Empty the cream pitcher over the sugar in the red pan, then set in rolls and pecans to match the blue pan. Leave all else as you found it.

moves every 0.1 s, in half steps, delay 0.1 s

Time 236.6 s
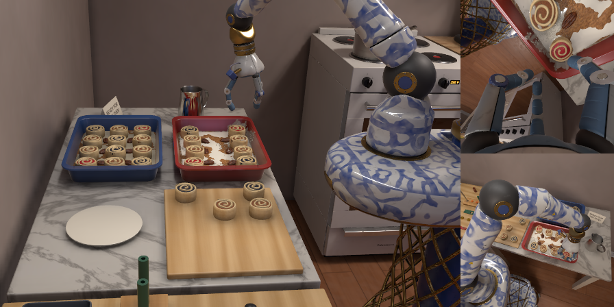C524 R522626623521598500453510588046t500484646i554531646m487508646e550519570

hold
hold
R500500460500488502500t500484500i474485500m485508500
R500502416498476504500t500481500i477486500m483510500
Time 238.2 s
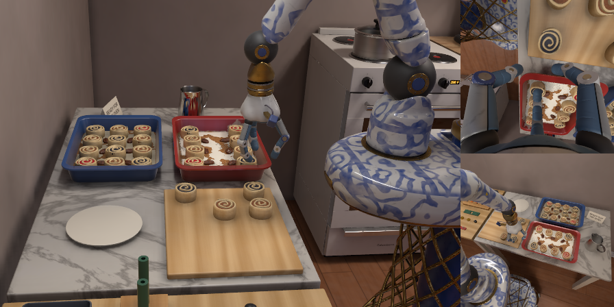C524 R522629540505600503403504525054t500465646i531518647m470518646e567501539

R500510374494466506500
R500514390494472504500
R498524422496480504500
R500530456498486502500
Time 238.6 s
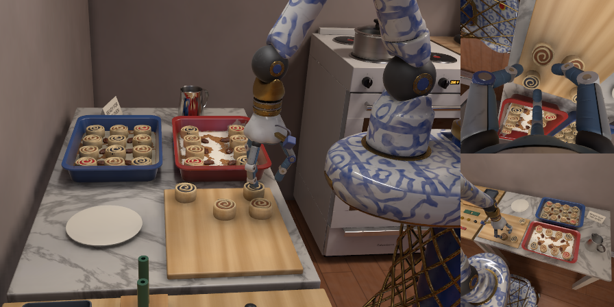C524 R522632515501600501400501501054t500465646i531518647m470518646e567502531

R498520480
R498506494498498500500
hold
hold
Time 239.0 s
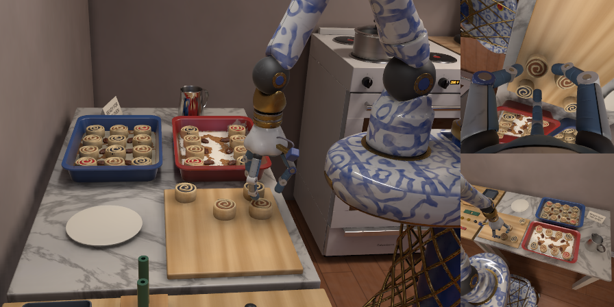C524 R522635511500600501400500497054t500465646i531518647m470518646e563505527

hold
R500518500t500497500i502501500m498501500
R500536500498500500500t500496500i503502500m496502500
R498544498
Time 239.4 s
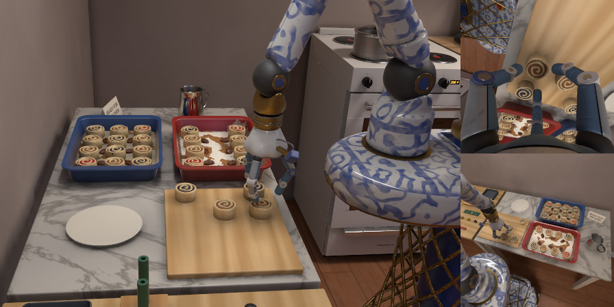C524 R522638511500600500400500497056t500464646i531518647m469518646e562505527

R498542498m498501500
R500536500500500502500
R500528500
R500516500
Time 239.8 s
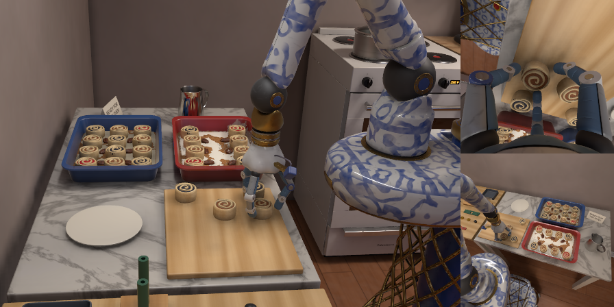C524 R521646511500600500400500497061t500461646i533519647m466520646e555510525

R500506500498500500500
hold
hold
hold
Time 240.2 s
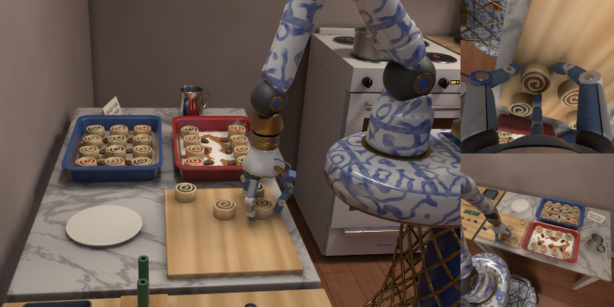C524 R521648511500600499400500497061t500461646i533519647m466520646e553511525

hold
Rt500503500i497498500m503498500
Rt500509500i492495500m508495500
Rt500511500i490494500m510494500
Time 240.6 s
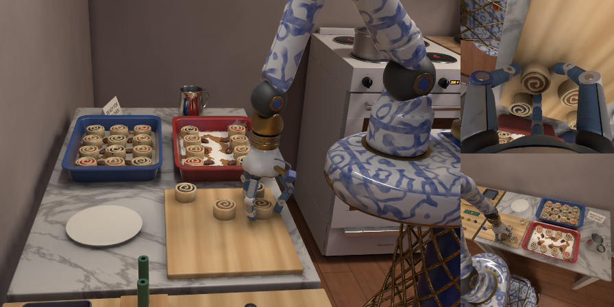C524 R521648511500600499400500497058t500463646i532518647m468519646e553511525

Rt500501500i497499500m502499500
R500496500t500501500i497499499m503498499
R500488500502500500500t500502500i497499499m503498499
R500474500
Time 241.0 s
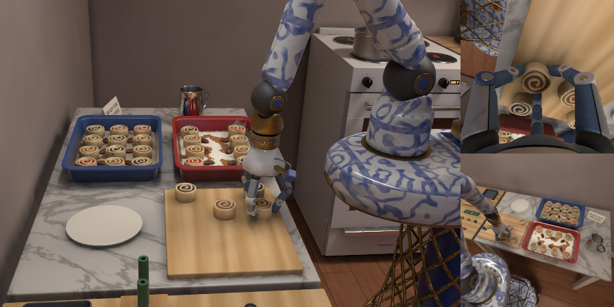C524 R521647511500600499400500497046t500468647i526515646m473516647e553511525

R500450500
R496430514500498500500
R486426552500492500500i499499500m503498500
R476438590500486500500
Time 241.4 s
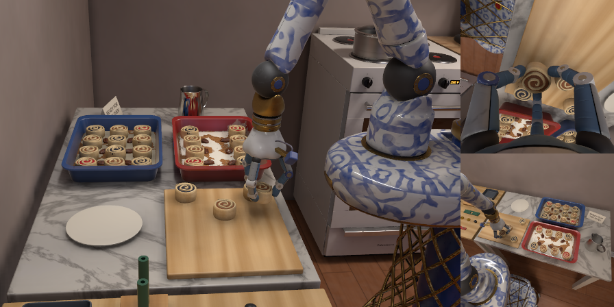C524 R521636513499600500400499495042t500470647i524514646m474515646e561506528

R470464616500482498500t500502499
R466486628502482498500i498499499
R464500632502482500500
R464502634502482500500t500502500
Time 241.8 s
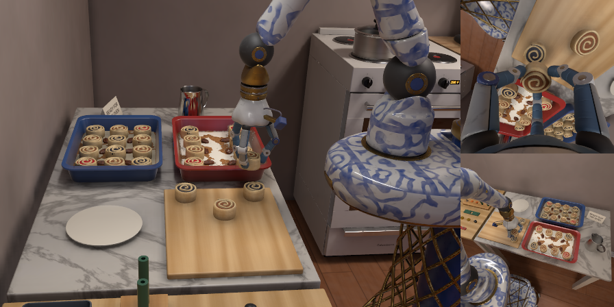C524 R514629538500600500401500483041t500471646i524514646m475515647e565502540

R466500634502480500500
R466500632500480500500
R466500632500480500500
R464500634502480502500i498499500m503498499
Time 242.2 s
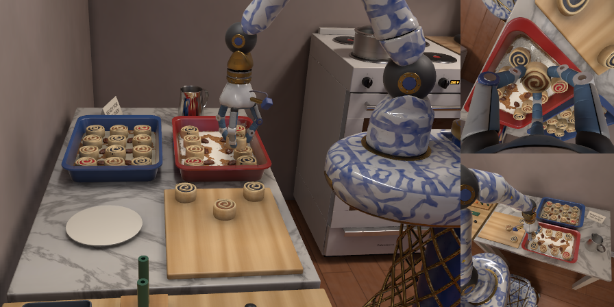C524 R507629566500600499405500469040t500471647i524514646m475514647e561505552

R464500634502480502500
R464500632502482500500
R464500632502482500500t500502499
R464502628502482502500
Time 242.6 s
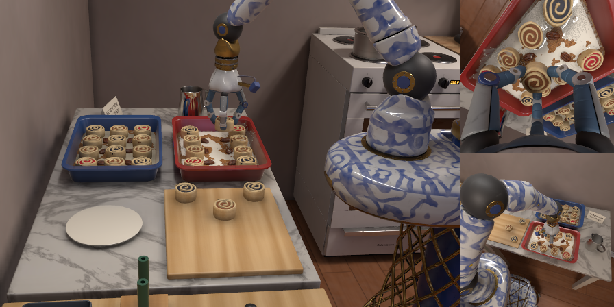C524 R500629595501600499410500456040t500471647i523513646m476514647e556512566

R468504616502484502500
R474510598502486502500
R482520566502490502500
R490526536502494502500
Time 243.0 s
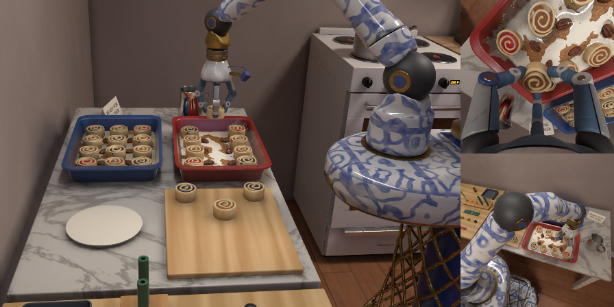C524 R494630618500600500416500446039t500472646i523513646m476514647e552523580

R494516512
hold
hold
hold
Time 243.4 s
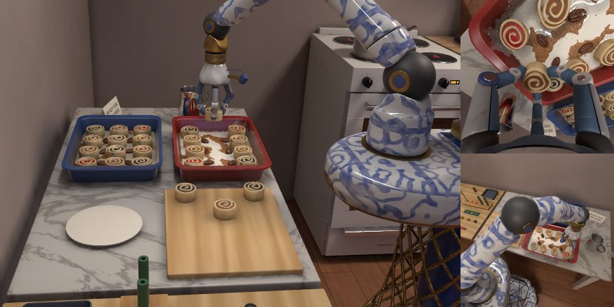C524 R493633621499600500417500444039t500472646i523513646m476514647e550527583

hold
hold
hold
R500502500
